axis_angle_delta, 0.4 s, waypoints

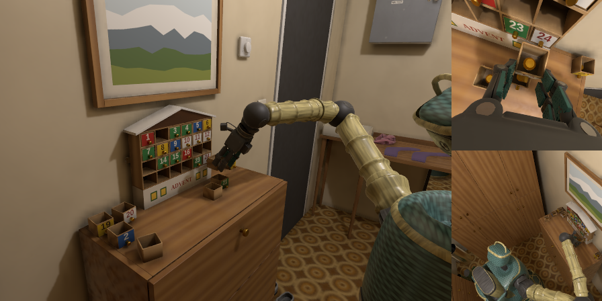R 678 -271 104, 51 -15 -84, -26 -96 1, 49. Camera 368 634 468, 30 -90 -32, -94 -33 3

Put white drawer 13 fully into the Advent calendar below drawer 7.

position: 4.4 15.7 2.5; rotation: -0.13 -0.64 -0.76 7.1; gripper: 3.7
